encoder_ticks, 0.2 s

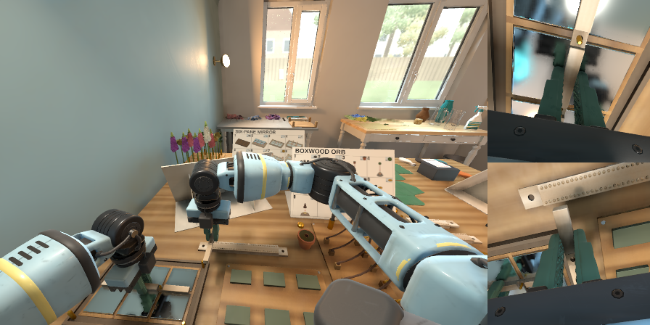R joints 115 43 -85 98 86 -92 100, 539 -221 96, 1 0 -100, -71 -71 0, 13. L joints 111 1 -90 61 -98 85 106, 576 -27 25, -1 0 -100, 71 -70 0, 13. Torso joints 354. Base. Head -40 26. Camera 201 -59 518, 69 -58 -44, -65 -76 0
3361,2532,1084,3159,3026,1002,3184,13,3316,2055,1023,2741,937,3019,3252,13,354,0,0,2048,1589,2343

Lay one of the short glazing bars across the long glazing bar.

3361,2532,1084,3158,3027,1001,3183,0,3313,2055,1023,2738,939,3016,3248,0,353,0,0,2048,1590,2343
